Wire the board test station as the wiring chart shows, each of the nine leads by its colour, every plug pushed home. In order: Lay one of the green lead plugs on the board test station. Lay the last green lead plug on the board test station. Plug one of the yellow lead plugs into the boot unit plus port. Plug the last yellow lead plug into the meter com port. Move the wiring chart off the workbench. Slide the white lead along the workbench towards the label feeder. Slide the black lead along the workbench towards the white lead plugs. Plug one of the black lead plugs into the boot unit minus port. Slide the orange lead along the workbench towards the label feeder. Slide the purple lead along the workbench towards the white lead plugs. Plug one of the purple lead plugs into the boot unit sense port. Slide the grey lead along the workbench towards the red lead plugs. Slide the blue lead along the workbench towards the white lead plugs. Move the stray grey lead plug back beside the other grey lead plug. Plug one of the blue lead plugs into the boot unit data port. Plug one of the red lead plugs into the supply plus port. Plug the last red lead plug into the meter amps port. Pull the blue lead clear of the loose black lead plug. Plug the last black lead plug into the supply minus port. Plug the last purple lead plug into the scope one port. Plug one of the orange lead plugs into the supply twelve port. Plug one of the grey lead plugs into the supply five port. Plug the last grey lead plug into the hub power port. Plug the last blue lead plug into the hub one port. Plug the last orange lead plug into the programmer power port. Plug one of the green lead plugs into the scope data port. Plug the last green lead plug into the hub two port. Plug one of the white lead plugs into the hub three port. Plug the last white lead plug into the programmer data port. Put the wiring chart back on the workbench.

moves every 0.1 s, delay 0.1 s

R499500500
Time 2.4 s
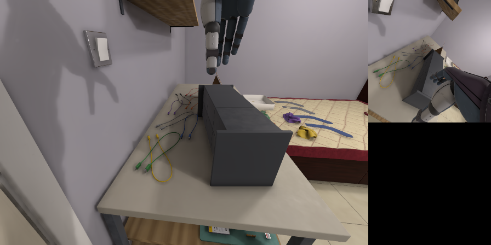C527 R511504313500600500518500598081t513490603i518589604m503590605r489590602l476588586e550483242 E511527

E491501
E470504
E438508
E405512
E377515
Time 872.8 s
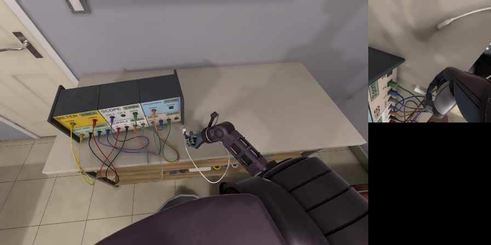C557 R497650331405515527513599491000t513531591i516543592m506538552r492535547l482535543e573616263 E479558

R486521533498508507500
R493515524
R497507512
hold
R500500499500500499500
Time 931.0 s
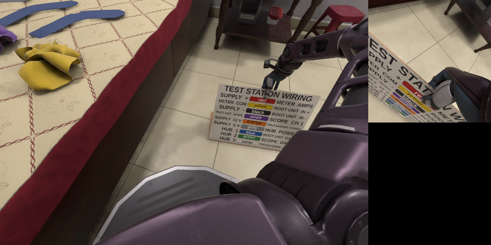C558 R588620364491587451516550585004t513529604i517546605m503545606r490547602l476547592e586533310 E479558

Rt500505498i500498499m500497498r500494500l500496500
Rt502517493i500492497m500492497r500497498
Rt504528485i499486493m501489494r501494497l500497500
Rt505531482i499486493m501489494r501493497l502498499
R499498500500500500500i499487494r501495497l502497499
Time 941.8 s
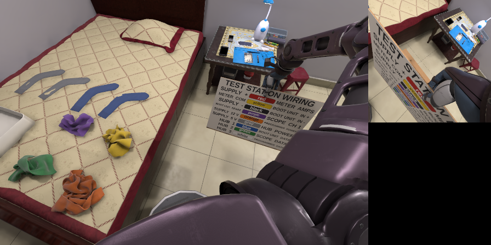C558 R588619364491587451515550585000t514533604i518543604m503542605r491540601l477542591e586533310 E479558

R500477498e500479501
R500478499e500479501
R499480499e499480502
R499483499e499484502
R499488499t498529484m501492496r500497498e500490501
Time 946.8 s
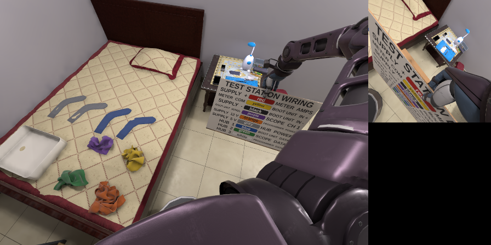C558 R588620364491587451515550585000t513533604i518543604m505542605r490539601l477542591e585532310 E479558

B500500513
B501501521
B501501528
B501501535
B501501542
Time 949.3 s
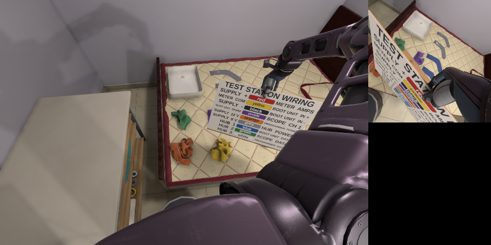C558 R588620364491587451515550585000t513533604i518543604m502542605r490539601l477542591e587532308 E479558

B502501561
B502501556
B501501549
B501502543
B501501536
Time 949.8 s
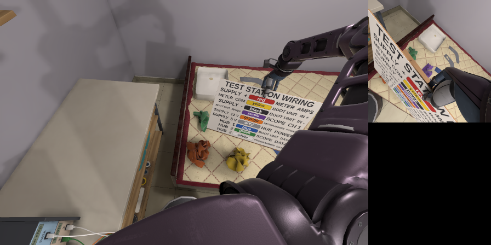C558 R588620364491587451515550585000t513533604i518543604m502542605r490539601l477542591e585532310 E479558

B501501529
B501500523
B501500515
B500500507
B500500504
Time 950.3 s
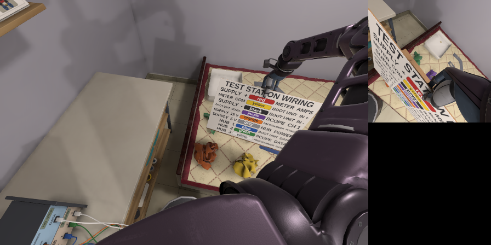C558 R588620364491587451515550585000t513533604i518543604m502542605r490539601l477542591e586532310 E479558

B500500507
B500500514
B501500522
B501499530
B501499537
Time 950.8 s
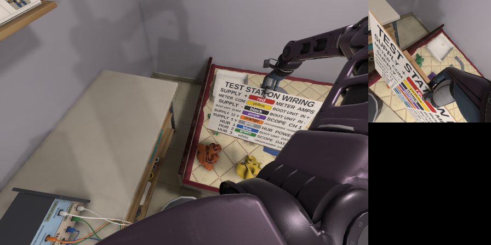C557 R588620364491587451515550585000t513533604i518543604m502542605r491539601l477542591e585532310 E479558

B501499544
B502498550
B502498555
Ri498482490r500497498 B502498560
B501499566
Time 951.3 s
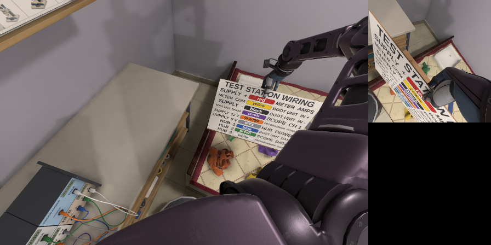C558 R588620364491587451515550585000t513533604i518543604m502542605r490539601l477542591e585532310 E479558

B502498570
B502498574
B502498579
B502498581
B503498583
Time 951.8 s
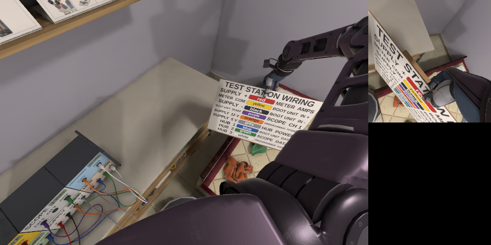C558 R588620364491587451515550585000t513533604i518543604m502542605r490539600l477542591e587532308 E479558

B503498585
B503498587
B502498586
B502498586
B503498586
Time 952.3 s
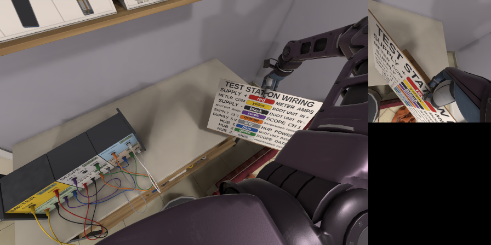C558 R588620364491587451515550585000t513533604i518543604m502542605r490539600l477542591e585532310 E479558

B503497584
B502498582
B502498578
R499498497 B502498576
B502498573
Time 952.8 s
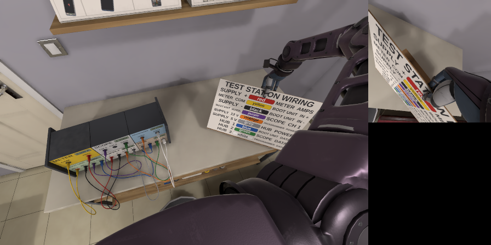C558 R588620364491587451515550585000t513533604i518543604m502542605r490539600l477542591e587532308 E479558

B502498569
B502498563
B502499557
B502499551
B501499545
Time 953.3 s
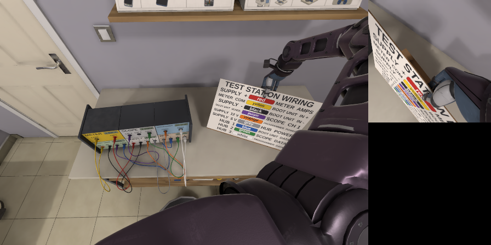C558 R588620364491587451515550585000t513533604i518543604m502542605r490539600l477542591e585532310 E479558

B501499539
B501499532
Rt498529484i499481489m502493497r501496498 B501499525
B500499518
B500500511
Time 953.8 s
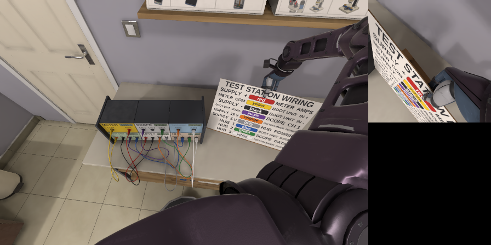C558 R588620364491587451515550585000t513533604i517543604m504542606r490539600l477542591e585532310 E479558

Ri500482490m500493497
hold
hold
hold
R501498490500497500500
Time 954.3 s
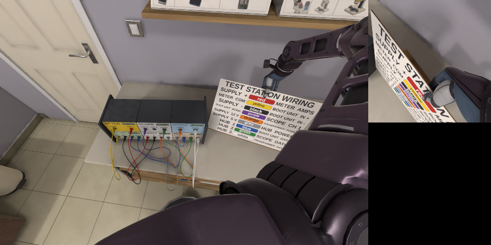C558 R588620364491587451515550585000t513533604i516543604m503542606r490539600l477542591e585532310 E479558

R502498480500494500500
R503498474500493500500m501493496r501498499
R503498473500493500500
R503498473499493500500
R503498474499493500500r500499499
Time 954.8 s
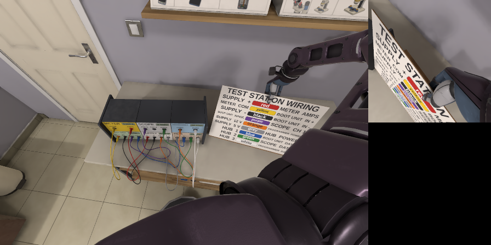C558 R590620355496587451507549587000t513533604i516543604m503542605r491539601l477542591e590529304 E479558

R503499475499493500500e509492485
R502499476500493500500
R501499484500495500500
R500498492
hold
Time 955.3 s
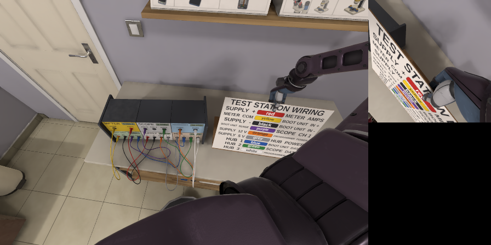C557 R591620345501587451498549587000t512533604i516543604m503542606r490540601l477542591e595525297 E479558

hold
hold
hold
R498498499
R497499499
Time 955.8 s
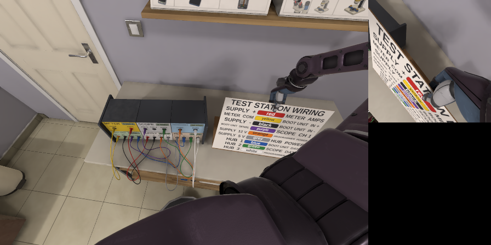C558 R591620345501587450498550587000t512533604i516543604m503542606r490540600l477542591e595525297 E479558

hold
hold
hold
hold
R499500499
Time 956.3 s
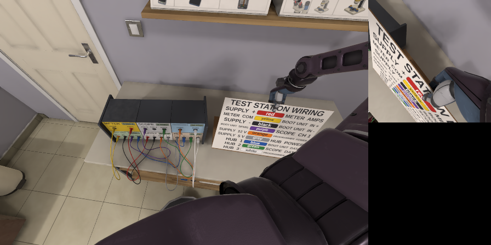C558 R591620345501587451498549587000t512533604i516543604m503542606r490540600l477542591e595525297 E479558

R499507499e500510500
R499516499e500519500
R499524499e501526500
R499526499e501528501
R499525499e501527501
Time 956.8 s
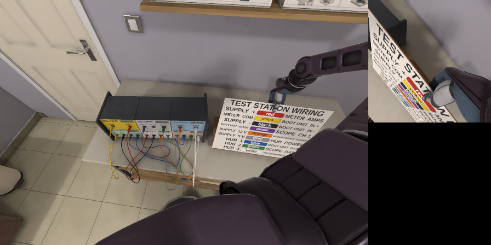C558 R591621345501587450498550587000t512533604i516543604m503542606r490540600l477542591e595524297 E479558

R498521499e501524499
R498512499e501517498
Rt500528485r500499500
hold
hold
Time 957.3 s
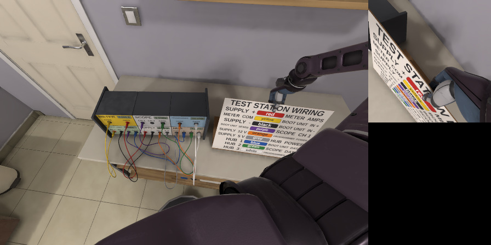C558 R591620345501587451498549587000t512533604i516543604m503542606r490540601l477542591e595525297 E479558

hold
hold
R499500499r500498499
R499501499
R499503499
R499504499
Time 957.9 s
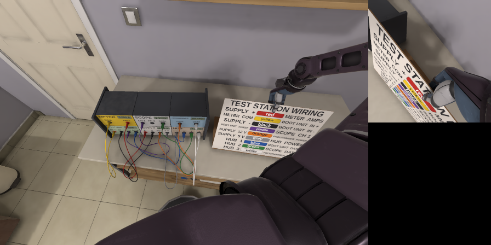C558 R591621345501587451498549587000t512533604i516543604m503542606r490540601l477542591e595525297 E479558

R499504499
R499498499
hold
hold
hold
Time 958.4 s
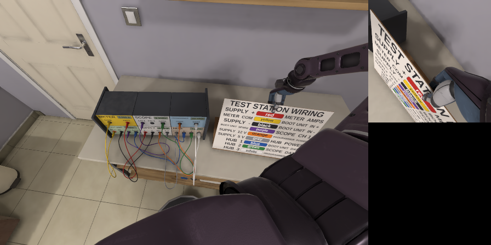C558 R591622345501587450498550587000t512533604i516543604m503542605r490540601l477542591e595526297 E479558

hold
hold
R499499500
R499500502
R499500504
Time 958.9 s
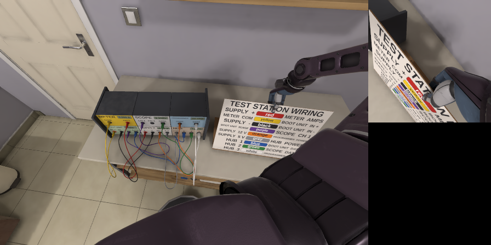C558 R591622345501587450498550587000t512533604i516543604m503542605r490540601l477542591e595527298 E479558

R499501505
R499501505
R500501505
R500501505
R500501505
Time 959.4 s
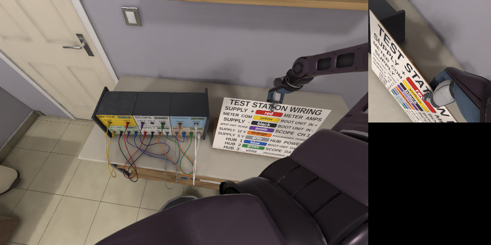C558 R591623348501587450498550587000t512533604i516543604m503542605r490540601l477542591e595529299 E479558

R499501505
R499501504
R500501504
R500502505
R500502505
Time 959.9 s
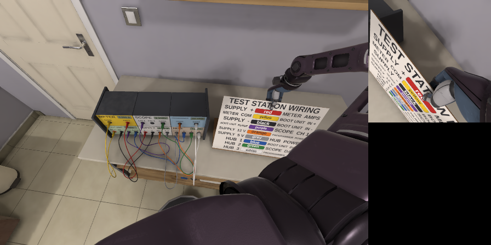C558 R592624350501587450498550587000t512533604i516543604m503542605r490540601l477542591e594531300 E479558

R500502505
R499501504
R499501504
R499501504
R500502505
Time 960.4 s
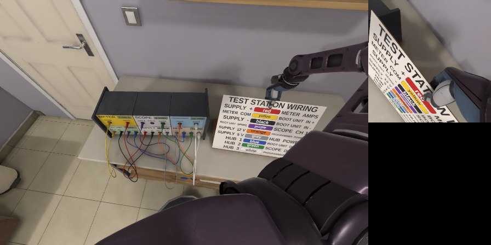C558 R592625353501587450498550587000t512533604i516543604m503542605r490540601l477542591e593534302 E479558

R500502505
R500502505
R500502504
R500502504
R499502504
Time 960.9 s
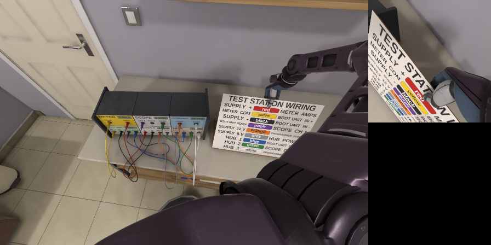C558 R593627356501587450498550587000t512533604i516543604m503542606r490540601l477542591e592536304 E479558

R500502504
R499499498
hold
hold
hold
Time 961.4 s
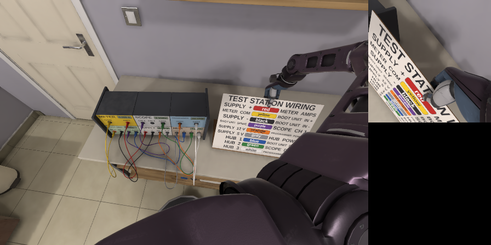C558 R593627356501587450498550587000t512533604i516543604m503542605r490540601l477542591e592537305 E479558

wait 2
R499500498t500515494i500491496m500497499
Rt500501500i500499500m500499500r500499500
Rt500498500i500502500m500502500r500502500l500502500
Rt500496500i500504500m500504500r500504500l499505500
Rt500491499i500512500m500515500r499515501l499513501
Rt500477499i500522501m500521500r500523501l499522501
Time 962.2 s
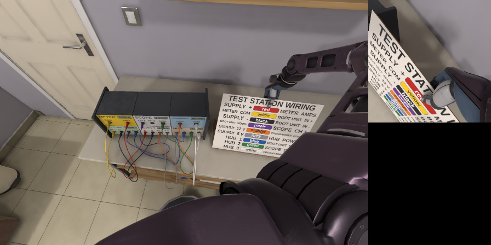C558 R593627356501587450498550587004t513529604i516546604m503545606r490543601l477545591e592537305 E479558

Rt500482500i501519501m500517500l500519501
Rt500489500m500513499l500512500
Rr500507500l501507499
hold
Rm500501500
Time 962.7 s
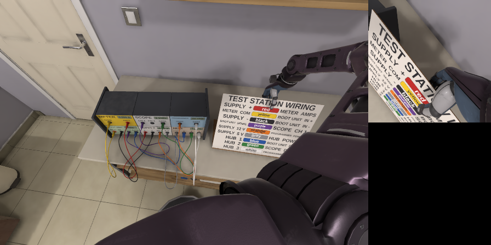C558 R593627356501587450498550587043t513511604i517567605m503567605r490566602l477568592e592537305 E479558

hold
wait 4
R498489505
R498479510
R498473514
R498473514
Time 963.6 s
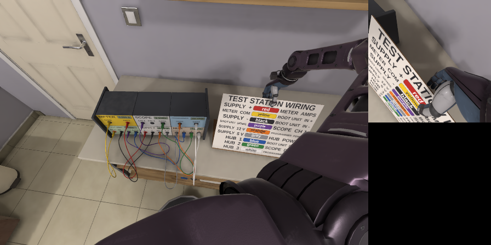C558 R592622359501587450498550587044t513511604i517567605m503568605r490568602l477570592e591535305 E479558

R499473514
R499475510
R499477493
R499481474e516482476
R499483462
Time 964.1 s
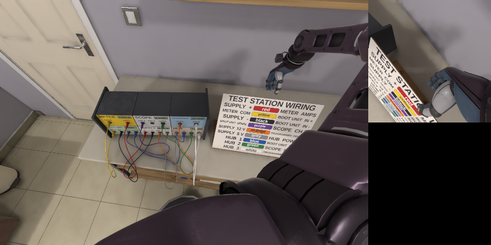C558 R593611363501587450498550587044t513511604i517567605m503568605r490568602l477570592e591531304 E479558

R499484459
R498490457
R498496454
R498499452e501472474
R499499452
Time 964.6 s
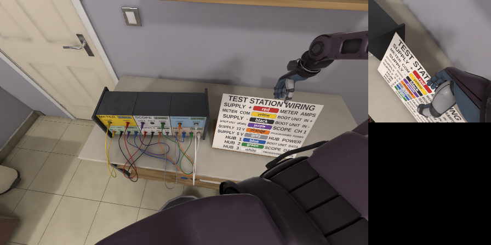C557 R592606344501587451498549587044t513511604i517567605m503568605r490568602l477570592e598520289 E479558

R499500452
R499500454
R499500470
hold
hold
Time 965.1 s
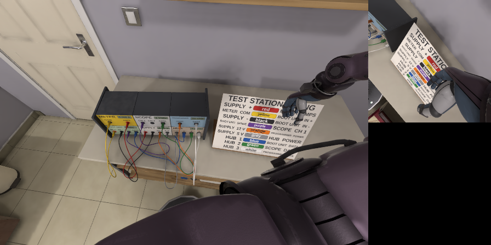C557 R592606323501587451498549587044t513511604i517567605m503568605r490568602l477570592e597508278 E479558

hold
hold
hold
hold
hold
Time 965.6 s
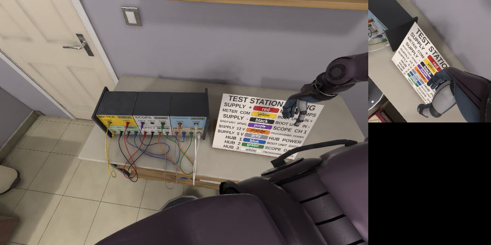C557 R592606322501587450498550587044t513511604i517567605m503568605r490568602l477570592e597508278 E479558

hold
hold
hold
hold
hold
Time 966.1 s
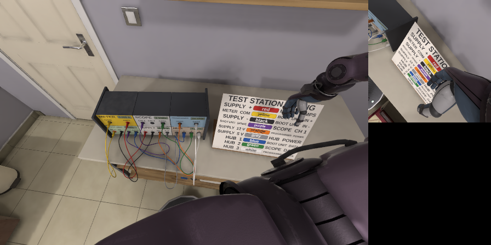C557 R592606322501587450498550587044t513511604i517567605m503568605r490568602l477570592e597508277 E479558

hold
hold
hold
hold
hold
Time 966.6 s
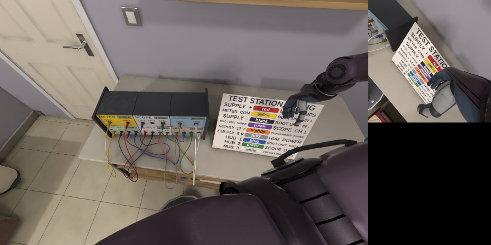C557 R592606323501587450498550587044t513511604i517567605m503568605r490568602l477570592e597508278 E479558

done
